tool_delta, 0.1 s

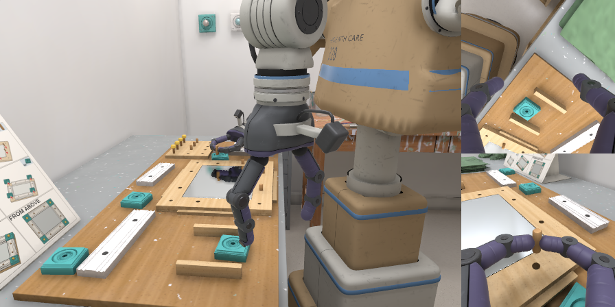R -55 299 970, -68 22 -70, -72 0 70, 4, tips 0 -12 130, 0 9 131. L 54 203 356, 0 100 0, -84 0 -54, 80, tips 0 48 146, 0 -48 146. Base. Camera 374, -1 30 95, 100 3 0

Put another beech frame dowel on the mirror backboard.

R494500501500500500496t500502499i500496498 L500500500500500500501t500500500i500500500 B500500500
